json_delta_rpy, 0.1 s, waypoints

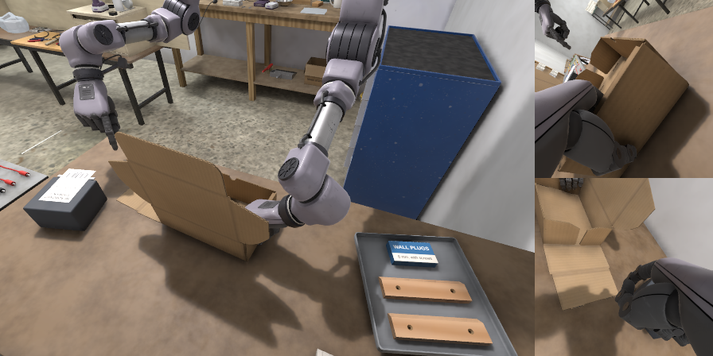R 437 -310 136, -5 -5 -100, 75 65 -7, 0, tips 33 78 94, 26 110 121, 5 40 64, -11 37 59, -27 36 55. L 490 169 28, 26 -14 -96, 18 98 -10, 6, tips 15 -37 124, 22 -60 125, 5 -57 126, -12 -56 121, -31 -63 109. Base. Camera 803 350 561, -65 -32 -69, -45 89 1

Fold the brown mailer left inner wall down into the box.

{"right": {"position": {"x": -0.9, "y": 0.2, "z": -1.1}, "rotation": {"roll": -0.1, "pitch": -0.1, "yaw": 0.1}, "thumb": {"thumb_x": -0.1, "thumb_y": -0.1, "thumb_z": 0.0}, "index": {"index_x": -0.2, "index_y": 0.9, "index_z": -0.2}, "middle": {"middle_x": 0.0, "middle_y": 0.0, "middle_z": -0.1}, "ring": {"ring_x": 0.2, "ring_y": -0.1, "ring_z": -0.2}, "little": {"little_x": 0.1, "little_y": 0.0, "little_z": -0.1}}, "left": {"position": {"x": -1.3, "y": 3.6, "z": -1.2}, "rotation": {"roll": -0.1, "pitch": 0.0, "yaw": -0.9}, "grip": 0.00, "thumb": {"thumb_x": -0.4, "thumb_y": -6.1, "thumb_z": -1.9}, "index": {"index_x": 0.0, "index_y": 2.9, "index_z": -0.8}, "middle": {"middle_x": 0.0, "middle_y": 4.5, "middle_z": -1.9}, "ring": {"ring_x": 0.0, "ring_y": 0.8, "ring_z": -0.8}, "little": {"little_x": -0.1, "little_y": 0.4, "little_z": 0.0}}, "base": {"forward": 0.4, "left": -2.9, "turn_left": 0.0}}
